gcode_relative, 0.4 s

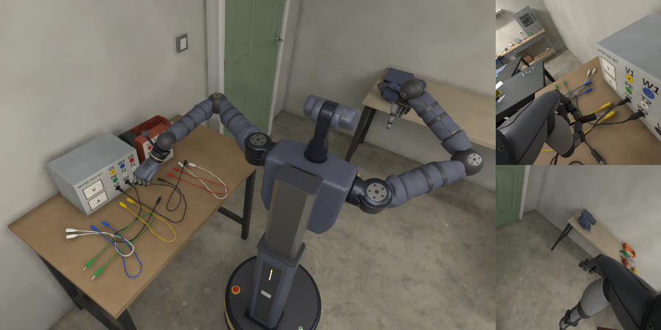R 505 -186 397, 0 0 -100, 100 0 0, 96, tips 15 -12 123, 21 106 124, 4 106 125, -13 107 122, -28 104 102. L -181 621 147, 2 21 -98, 99 -10 0, 0, tips 17 -38 106, 19 -53 108, 6 -45 63, -10 -43 56, -22 -42 51. Base. Camera -773 -149 1107, 66 32 -68, 49 -87 7

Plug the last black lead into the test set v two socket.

T2 G91 G1 X31.8 Y23.6 Z-58.1 A2.5 B-0.3 C2.5 S0.0
